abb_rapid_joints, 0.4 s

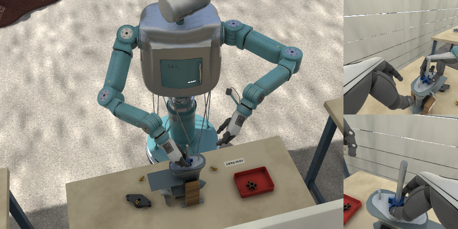R joints 72 20 -56 80 57 -57 47, 635 -1 285, -9 53 -84, 98 19 2, 13, tips 15 26 124, 16 62 125, 7 45 63. L joints 102 51 -87 99 88 -45 54, 590 131 378, -8 -57 -82, -99 14 0, 28, tips 15 -17 124, 16 -77 126, 6 -44 74. Torso joints 244. Base. Camera 1617 -44 1711, -66 -1 -75, 3 100 -4
T_ROB_R: MoveAbsJ [71.9,19.7,-55.8,79.6,57.1,-57.3,47.3], vmax, fine, tool0;
T_ROB_R: g_MoveTo 12.8;
T_ROB_R: Set_thumb [15.4,25.7,124.2];
T_ROB_R: Set_index [15.6,62.2,125.1];
T_ROB_R: Set_middle [6.5,44.9,63.4];
T_ROB_L: MoveAbsJ [101.8,51.0,-87.0,99.3,88.0,-44.7,54.0], vmax, fine, tool0;
T_ROB_L: g_MoveTo 28.0;
T_ROB_L: Set_thumb [15.3,-17.1,124.3];
T_ROB_L: Set_index [15.5,-76.7,125.5];
T_ROB_L: Set_middle [6.0,-43.5,74.3];
Set_torso [244.5];
Set_base [0.0,0.0,0.0];

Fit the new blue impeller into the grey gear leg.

T_ROB_R: MoveAbsJ [71.7,19.7,-55.9,79.6,56.9,-57.0,47.2], vmax, fine, tool0;
T_ROB_R: g_MoveTo 14.6;
T_ROB_R: Set_thumb [15.5,24.1,124.0];
T_ROB_R: Set_index [15.5,64.0,124.8];
T_ROB_R: Set_middle [6.4,44.4,64.1];
T_ROB_L: MoveAbsJ [101.8,50.9,-87.0,99.2,88.0,-44.8,53.9], vmax, fine, tool0;
T_ROB_L: g_MoveTo 28.1;
T_ROB_L: Set_thumb [14.9,-16.9,124.3];
T_ROB_L: Set_middle [6.0,-43.3,74.4];
Set_base [0.0,-0.1,0.0];
